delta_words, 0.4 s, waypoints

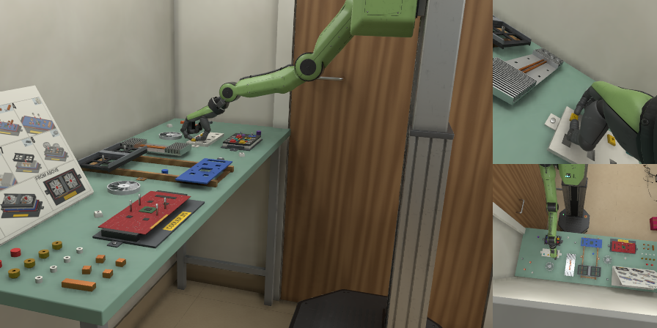R -174 446 1789, -12 99 -5, -95 -10 29, 3, tips 18 33 106, 18 60 108, 6 43 65, -10 41 57. Base. Camera 454, 1 28 96, 100 -3 0

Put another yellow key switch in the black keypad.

R right 15 up 20 away 5 tipaway 0 close 3t500503498i501495497m500501498r500500500 B500500500
